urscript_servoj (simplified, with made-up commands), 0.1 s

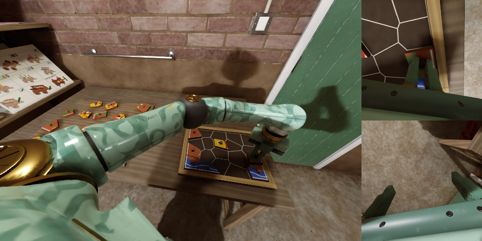R joints 103 79 -75 122 -128 130 -157, 402 -364 1000, 1 1 -100, 42 91 1, 110. L joints 94 -5 -91 51 116 -102 -90, 584 -35 845, 0 0 -100, 3 -100 0, 12. Torso joints 247. Base. Head 37 42. Camera 173 50 1288, 59 45 -67, 60 -80 0
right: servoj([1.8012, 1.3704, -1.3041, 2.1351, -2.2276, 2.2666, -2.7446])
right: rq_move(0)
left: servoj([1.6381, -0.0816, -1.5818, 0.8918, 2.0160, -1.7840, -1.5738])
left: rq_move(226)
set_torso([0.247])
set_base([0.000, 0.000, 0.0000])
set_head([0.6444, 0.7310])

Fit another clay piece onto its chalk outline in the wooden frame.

left: servoj([1.6294, -0.0830, -1.5844, 0.8935, 2.0062, -1.7751, -1.5741])
left: rq_move(254)
set_base([0.000, 0.000, 0.0002])
